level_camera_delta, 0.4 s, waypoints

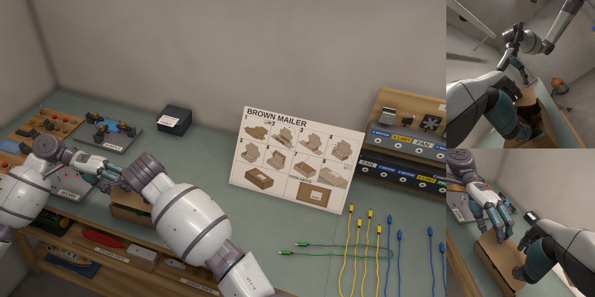R -202 835 712, -1 100 7, -9 -7 99, 42, tips 21 27 153, 30 89 154, 6 89 154. L -312 879 755, 62 77 -12, -73 63 25, 72, tips 21 -12 153, 30 -104 155, 6 -104 154. Base. Camera 1009, 2 68 74, 100 -3 0

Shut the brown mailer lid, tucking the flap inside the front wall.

R499525508498506499501t500500500i500500500m500500499 L500501500500500500499t500500500i500500499m500500501 B500500500
